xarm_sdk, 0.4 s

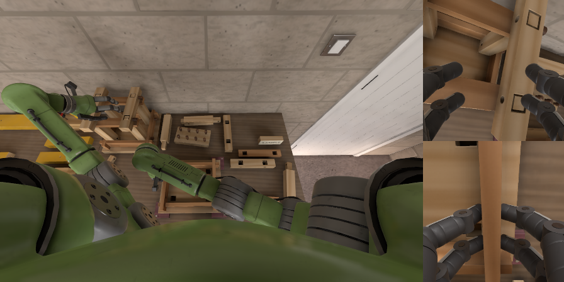R 280 220 84, -1 0 -100, -3 100 0, 9, tips 19 -14 145, 18 11 145, -18 11 145, -18 -15 145. L 514 440 289, 50 -25 -83, 18 -90 39, 63, tips 18 40 146, 18 -39 146, -18 -40 146, -18 39 146. Base. Head 0 63. Camera 96 3 821, 45 0 -89, 0 -100 0
right.set_servo_cartesian([280.2, 219.6, 84.5, 179.8, -0.3, -178.5])
right.set_gripper_position(61)
right.move_thumb(18.8, -13.9, 145.3)
right.move_index(18.4, 11.2, 145.4)
right.move_middle(-18.4, 10.7, 145.1)
right.move_ring(-18.4, -14.6, 144.9)
left.set_servo_cartesian([514.0, 440.3, 288.9, 155.1, -23.7, 22.1])
left.set_gripper_position(424)
left.move_thumb(18.5, 39.7, 146.4)
left.move_index(18.4, -39.2, 146.2)
left.move_middle(-18.4, -39.6, 146.5)
left.move_ring(-18.4, 39.4, 146.3)
base.move(0.0, 0.0, 0.0)
head.move(0.0, 63.0)

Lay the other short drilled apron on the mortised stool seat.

right.set_servo_cartesian([283.0, 219.1, 77.0, 179.8, -0.6, -178.6])
right.set_gripper_position(0)
right.move_thumb(18.8, 12.7, 129.8)
right.move_index(18.4, -25.2, 121.2)
right.move_middle(-18.4, -25.5, 121.7)
right.move_ring(-18.4, 20.3, 125.0)
left.set_servo_cartesian([513.2, 440.1, 289.4, 155.1, -23.8, 22.1])
left.set_gripper_position(428)
left.move_thumb(18.5, 39.8, 146.4)
left.move_index(18.4, -39.5, 146.2)
left.move_middle(-18.4, -39.7, 146.5)
left.move_ring(-18.4, 39.5, 146.3)
